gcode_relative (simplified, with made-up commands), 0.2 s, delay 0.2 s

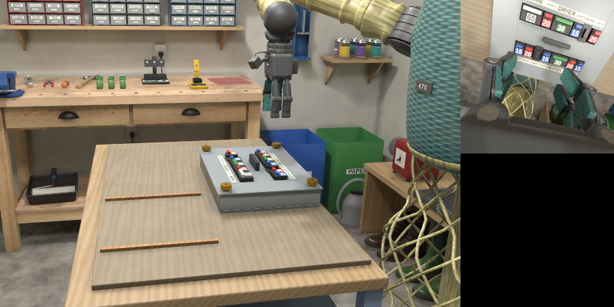R 532 -159 241, 0 0 -100, -13 -99 0, 70. Base. Camera 1054 1020 528, -30 -90 -31, -95 31 2

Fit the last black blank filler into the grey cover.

M2
